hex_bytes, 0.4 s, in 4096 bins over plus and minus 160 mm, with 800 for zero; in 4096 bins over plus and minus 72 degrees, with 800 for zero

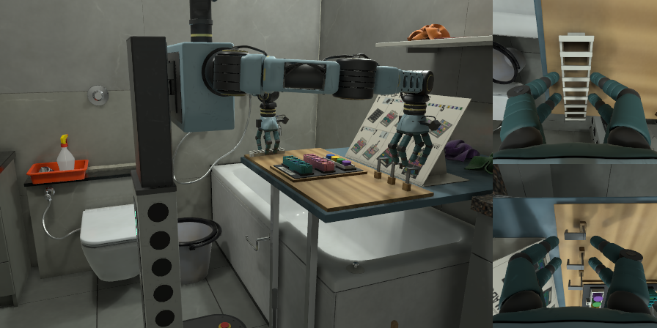R 474 282 1107, 0 100 0, -94 0 -34, 44, tips 19 -30 131, 19 30 131, -19 30 131, -19 -30 131. L 83 344 1529, 0 100 0, 40 0 -92, 43, tips 18 29 131, 19 -30 131, -19 -29 131, -19 29 131. Base. Camera 380, 0 26 97, 100 0 0

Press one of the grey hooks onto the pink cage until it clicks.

8008008008008008009B680080080080080080080080080080080080080280081D800800800D1F80074E7D38009017BF8008FC7C08006F87BE800800800
